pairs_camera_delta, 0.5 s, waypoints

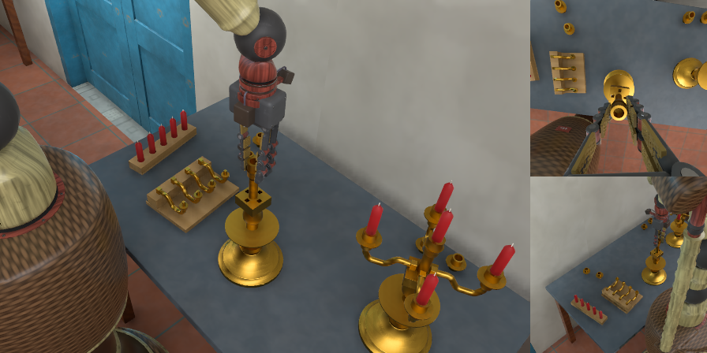R -21 -23 957, -5 72 69, 81 44 -40, 31. Base. Camera 1700, 4 -72 -70

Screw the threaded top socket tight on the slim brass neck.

position x=+1 y=+1 z=-1 rotation rx=-1.0 ry=+15.3 rz=+14.9 grip=+13
